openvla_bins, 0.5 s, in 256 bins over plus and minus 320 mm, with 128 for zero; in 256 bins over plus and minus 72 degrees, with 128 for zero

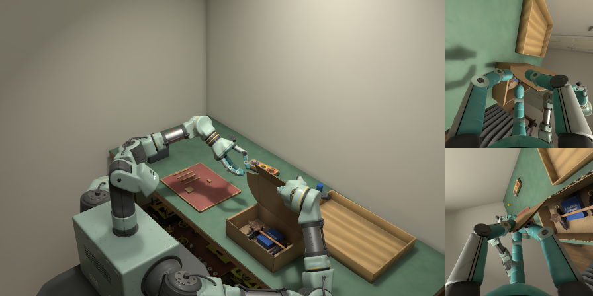R 219 138 1589, -7 -5 100, -54 84 0, 0, tips 0 -14 146, 3 2 145, -6 -1 145. L 79 85 1852, 69 72 -4, 70 -69 -21, 25, tips 0 21 147, 18 -11 146, -18 -10 146. Base. Camera 2016, 2 -85 -52

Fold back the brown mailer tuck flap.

127 144 137 152 144 104 66 128 128 128 128 128 128 128 128 128 128 128 128 128 128 128 46 128 128 128 128 128 128 128 128 128 128 128 128
